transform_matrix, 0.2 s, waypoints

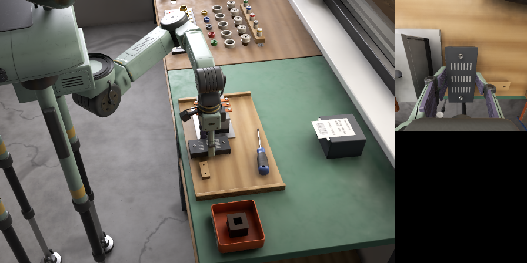R 525 -178 37, 0 -1 -100, -15 -99 1, 57. Base. Camera 219 -1094 1012, 20 69 -69, 96 -30 -1
matrix: 0.989 -0.147 0.002 0.525 -0.147 -0.989 -0.009 -0.178 0.003 0.009 -1.000 0.037; gripper: 0.057
base: 0.000 0.000 0.000

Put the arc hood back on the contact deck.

matrix: 0.988 -0.153 0.002 0.526 -0.153 -0.988 0.000 -0.178 0.002 -0.001 -1.000 0.079; gripper: 0.054
base: 0.001 -0.001 0.001
